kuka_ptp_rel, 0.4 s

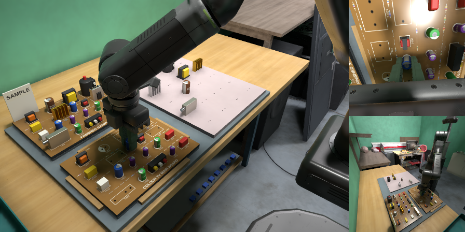R joints -43 54 73 0 53 134, 528 346 811, 0 0 -100, -100 2 0, 16. Torso joints 417. Camera 112 680 1291, 50 -62 -60, -77 -64 1

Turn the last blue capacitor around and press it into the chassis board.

PTP_REL {A1 -0.06, A2 0.17, A3 -0.09, A4 -0.03, A5 0.00, A6 0.09}
GRIP(31.1)
